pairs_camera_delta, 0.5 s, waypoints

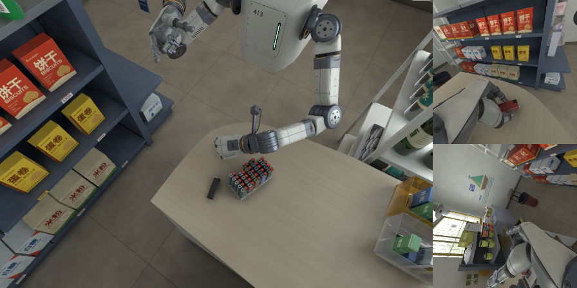R -111 -258 639, 48 72 -51, -77 62 15, 72, tips 15 -12 123, 15 106 124, 6 43 74, -10 40 66, -21 39 60. L 31 -3 911, -6 4 100, 99 -10 7, 10, tips 16 -30 125, 15 -64 126, 7 -45 65, -10 -42 58, -22 -41 53. Camera 833, -2 -47 -88

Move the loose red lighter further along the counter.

R: position x=+0 y=+0 z=+0 grip=-1 thumb thumb_x=+0 thumb_y=+0 thumb_z=+0 index index_x=+0 index_y=+0 index_z=+0 middle middle_x=+0 middle_y=+0 middle_z=+0 ring ring_x=+0 ring_y=+0 ring_z=+0 little little_x=+0 little_y=+0 little_z=+0 | L: position x=+1 y=+7 z=+16 rotation rx=+0.3 ry=+0.2 rz=+0.3 grip=-10 thumb thumb_x=+0 thumb_y=-5 thumb_z=-1 index index_x=+1 index_y=+5 index_z=-1 middle middle_x=+0 middle_y=+1 middle_z=+3 ring ring_x=+0 ring_y=+1 ring_z=+2 little little_x=+0 little_y=+0 little_z=+2
